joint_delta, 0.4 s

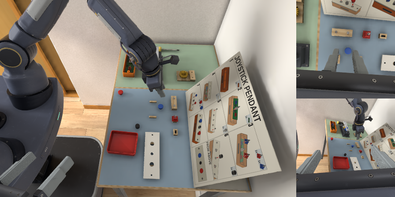R joints 35 -6 1 125 53 81 27, 330 -192 1121, 32 89 -32, 90 -18 40, 110. L joints 12 45 29 91 116 -47 48, 591 164 917, 35 0 -94, 0 -100 0, 30. Torso joints 514. Base. Camera 543 -302 1524, -1 57 -82, 100 4 1

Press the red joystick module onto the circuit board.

R500500500500500501500500 L415604479399473480546500 B500500500
